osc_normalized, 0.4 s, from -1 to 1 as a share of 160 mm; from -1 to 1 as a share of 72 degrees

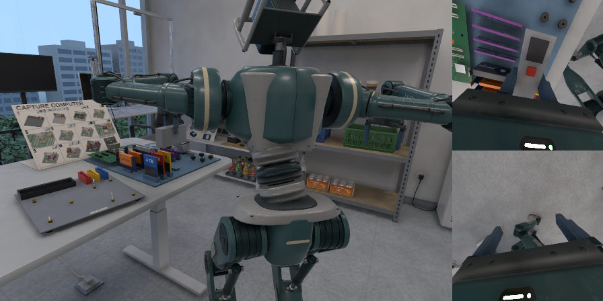R 141 -498 167, 1 1 -100, -91 -42 -1, 110. L 421 312 172, 1 -1 -100, -68 -73 0, 40. Base. Camera -715 301 413, 94 -19 -28, -19 -98 3

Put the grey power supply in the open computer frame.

[0.000, 0.000, 0.000, 0.000, 0.000, 0.000, -1.00, -0.153, 0.295, 0.144, 0.000, 0.003, 0.193, 0.46, 0.000, 0.000, 0.000]
